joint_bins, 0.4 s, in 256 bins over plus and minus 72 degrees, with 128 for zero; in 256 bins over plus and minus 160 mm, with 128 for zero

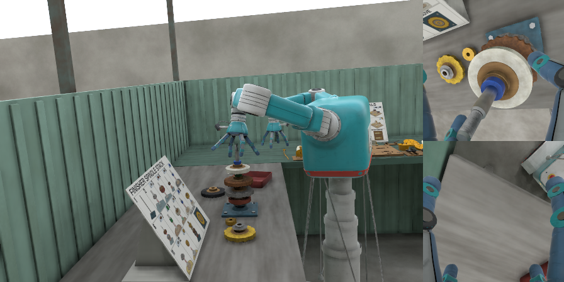R joints 70 85 -65 120 95 -84 -38, 394 -352 915, 1 0 -100, 1 100 0, 126, tips 0 -73 123, 73 0 123, 0 72 123, -72 0 123. L joints 103 84 -83 130 -79 100 20, 353 346 1012, 3 31 -95, 71 -68 -20, 93, tips 0 53 124, 95 0 109, 0 -53 123, -97 0 108. Torso joints 386. Base. Camera -199 1695 1324, 43 -89 -17, -90 -42 -7

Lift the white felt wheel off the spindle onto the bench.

128 128 128 128 128 128 128 255 128 128 128 128 128 128 128 128 128 128 128 128 122 126 121 131 119 120 132 126 128 121 128 128 128 128 128 140 128 128 128 128 128 128 128 128
